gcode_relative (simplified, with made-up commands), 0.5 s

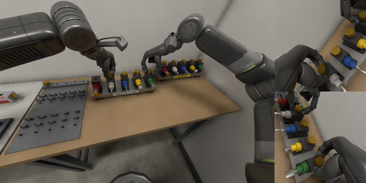R 579 -198 106, 0 -1 -100, 75 66 -1, 27, tips 14 25 125, 24 67 125, 6 68 125, -10 42 59, -22 40 54. L 579 -3 106, 0 0 -100, -94 35 0, 27, tips 14 -26 124, 24 -68 126, 6 -68 125, -9 -40 60, -22 -41 54. Base. Head -15 31. Camera 218 -24 362, 66 -22 -72, -24 -97 7

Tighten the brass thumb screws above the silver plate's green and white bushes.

T1 G91 G1 X0.4 Y-0.7 Z0.1 A0.3 B-0.1 C41.9 S17.6
T1 M100 (thumb) 1.4 9.4 -1.4
T1 M100 (index) 0.0 -3.3 0.5
T1 M100 (middle) 0.0 -4.4 -0.6
T1 M100 (ring) 0.1 -1.3 4.9
T1 M100 (little) 0.9 -1.1 3.8
T2 G91 G1 X0.3 Y0.3 Z0.1 A0.1 B-0.3 C42.2 S6.0
T2 M100 (thumb) 0.8 -12.3 -2.3
T2 M100 (index) -1.3 7.6 -1.4
T2 M100 (middle) 0.4 5.5 -1.0
T2 M100 (ring) -0.4 0.6 2.7
T2 M100 (little) 0.6 1.4 3.8
